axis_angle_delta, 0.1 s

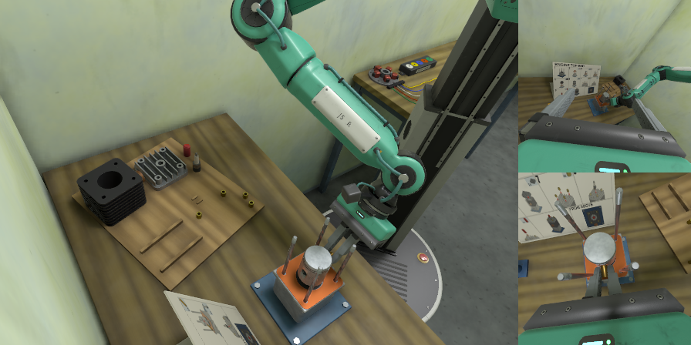R 479 -267 151, 42 -32 -85, -61 -79 0, 12. L 556 102 521, 18 -92 -34, -91 -29 29, 110. Camera 889 -359 754, -68 -12 -72, -29 95 11

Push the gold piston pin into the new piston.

right position: 0.0 0.0 0.0; gripper: 2.7
left position: 0.0 0.0 0.0; rotation: 0.28 -0.04 0.96 0.1
